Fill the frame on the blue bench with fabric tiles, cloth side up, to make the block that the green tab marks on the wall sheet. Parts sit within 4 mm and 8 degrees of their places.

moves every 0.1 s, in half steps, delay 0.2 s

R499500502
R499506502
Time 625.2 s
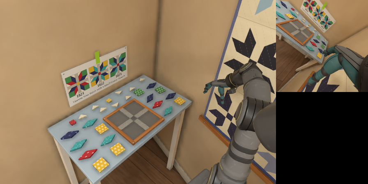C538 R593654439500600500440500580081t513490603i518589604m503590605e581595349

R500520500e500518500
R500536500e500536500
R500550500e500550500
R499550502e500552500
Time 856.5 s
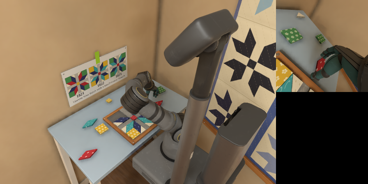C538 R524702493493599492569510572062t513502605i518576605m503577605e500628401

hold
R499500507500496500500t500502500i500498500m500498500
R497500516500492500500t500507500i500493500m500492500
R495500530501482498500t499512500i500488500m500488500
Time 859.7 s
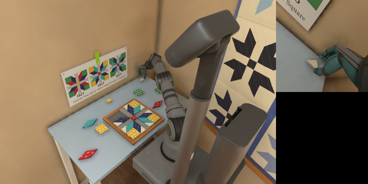C538 R512709561500600500437500578034t513516604i518562605m503563605e537650465

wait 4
R496502499500502500500
R494508498500504500500
R490518496498506499500
R488524495498506499500
R490524496500506500500
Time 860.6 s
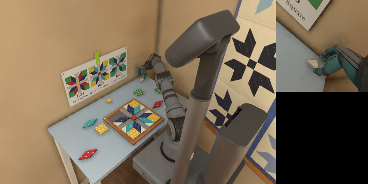C538 R512710561500600500438500578034t513516604i518562605m503563605e537650465

R496518499
R500510500
hold
hold
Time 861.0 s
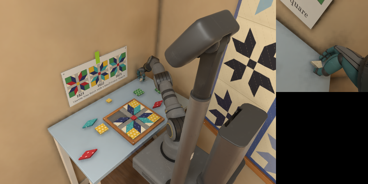C538 R510714560500600500441500581034t513516604i518562605m503563605e535650465

Rt500502500i500497500m500497500
Rt500505500i500495500m500495500
Ri500495500
Rt500505500i500495500m500495500
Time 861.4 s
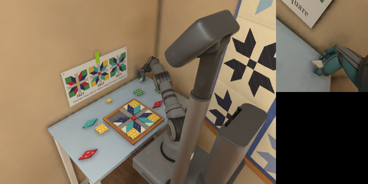C538 R510715560500600500441500581032t513517604i518561605m503561605e535651465

Rt500504500i500495500m500495500
Rt500504500i500495500m500495500
Rt500504500i500495500m500495500
Rt500502500i500499500m500499500
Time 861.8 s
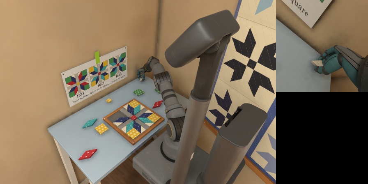C538 R510715560500600500441500581021t513522605i518555605m503555605e535651465

Rt500506498i499497499m500499499
Rt501509497i499496498
Rm500498498
Rt500509498i500493498m501495499
hold
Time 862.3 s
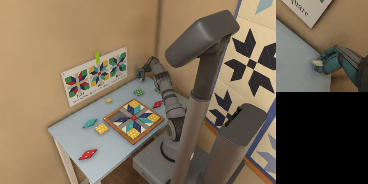C538 R510715560500600500441500581018t513523604i518553605m503555605e535651465

hold
Ri499494499
hold
R500498500
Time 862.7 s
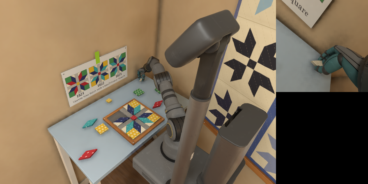C538 R510715560500600500441500581017t513523604i518552605m504554606e535651465

R500488500
R498476496
R492458482500502500500
R484448460500508500500e473428461
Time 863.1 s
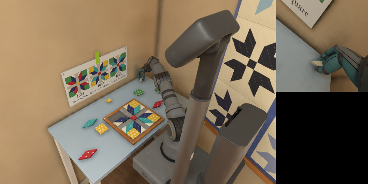C538 R510714560500600500441500581018t513523604i518552606m504554606e535650465

R469454428500514500500
R461472402500520500500
R457488385498522499500
R456498380498522499500
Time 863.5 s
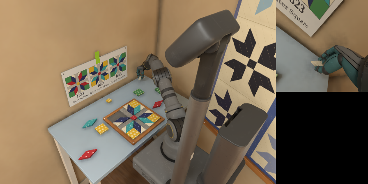C538 R508707554500600500444500583018t513523604i518552606m504554606e532639459

R455500378498522499500
R453500380498522499500
R452500381498524499500
R452500381497524500500
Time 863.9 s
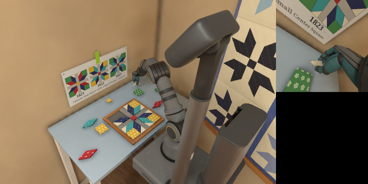C538 R499705534500600500456500590018t513523604i518552606m504554606e526623442

R452500381497524500500
R454500383498522499500
R454500383498522499500
R454500383500522497500e447518369
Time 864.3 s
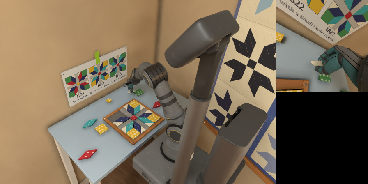C538 R491705512500600500470500595018t512523604i518552606m504554606e520616425

R454500386500524497500
R454498391501522498500
R459500404500520500500
R466504420500516500500
